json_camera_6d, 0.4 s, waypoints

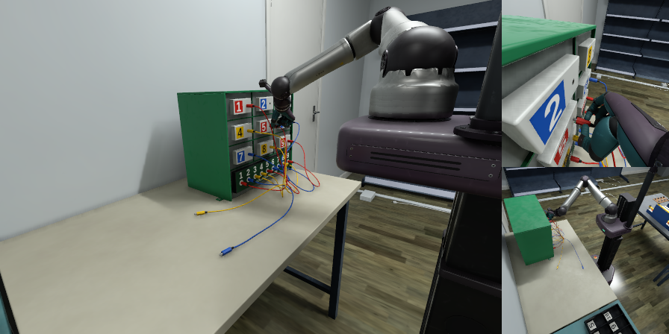R 103 -168 1038, -33 71 62, 67 -29 69, 1, tips 17 36 106, 18 58 108, 6 45 63, -10 43 56, -22 42 50. Base. Camera 418, -3 -95 -31
{"arm": {"position": [0.103, -0.168, 1.038], "rotation": [-0.666, -0.642, 0.379, 0.667, -0.285, 0.688], "gripper": 0.001, "thumb": [0.017, 0.036, 0.106], "index": [0.018, 0.058, 0.108], "middle": [0.006, 0.045, 0.063], "ring": [-0.010, 0.043, 0.056], "little": [-0.022, 0.042, 0.050]}, "base": [0.000, 0.000, 0.000]}

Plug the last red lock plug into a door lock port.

{"arm": {"position": [0.100, -0.171, 1.040], "rotation": [-0.666, -0.643, 0.378, 0.666, -0.285, 0.689], "gripper": 0.000, "thumb": [0.020, 0.048, 0.098], "index": [0.021, 0.046, 0.100], "middle": [0.006, 0.044, 0.063], "ring": [-0.011, 0.043, 0.056], "little": [-0.021, 0.041, 0.051]}, "base": [0.000, 0.000, 0.000]}
